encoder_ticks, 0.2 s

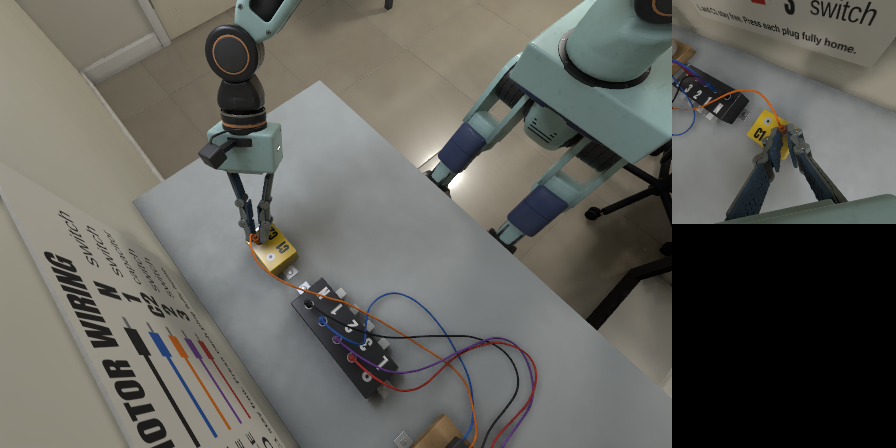R joints 50 60 34 77 7 40 -83, 661 -182 66, 40 40 -82, 71 -71 0, 12. Torso joints 355. Camera 691 84 620, -24 -31 -92, -76 65 -2
2616,2735,2437,2928,2128,2500,1100,12,355

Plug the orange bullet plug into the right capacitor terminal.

2618,2737,2439,2925,2130,2504,1099,28,355
